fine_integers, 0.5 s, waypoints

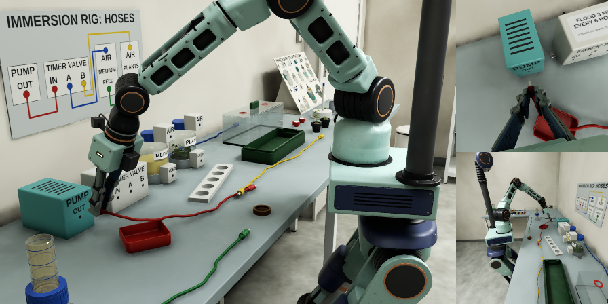R 596 244 85, 40 -12 -91, -28 -96 1, 13. Base. Camera 111 1126 495, 20 -94 -29, -98 -21 -1
59564,24430,8533,29752,-4298,6490,1326,0,0,0

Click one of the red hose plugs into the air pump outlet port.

61467,24234,5588,29831,-4358,6486,0,1,-1,2
